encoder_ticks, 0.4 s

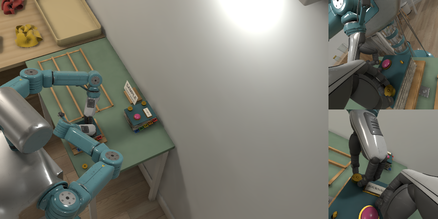R joints 68 -8 -101 89 -154 98 -45, 412 105 77, 13 22 -97, 87 -50 0, 0, tips 21 44 80, 19 39 120, 6 43 74. L joints 69 27 -74 62 103 -91 -106, 470 161 84, 0 -1 -100, 73 68 0, 15, tips 14 -29 124, 24 -64 126, 6 -53 124. Torso joints 332. Base. Camera -103 -664 1665, 47 33 -82, 70 -70 12
2825,1960,896,3058,295,3168,1537,0,21,44,80,19,39,120,6,43,74,2835,2351,1206,2750,3226,1012,841,15,14,-29,124,24,-64,126,6,-53,124,332,0,0,2048

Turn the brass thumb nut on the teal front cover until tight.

2823,1960,893,3054,295,3166,1536,0,21,44,80,18,43,122,6,43,75,2834,2354,1204,2751,3223,1010,841,30,15,-26,124,24,-71,126,7,-72,125,332,0,0,2048
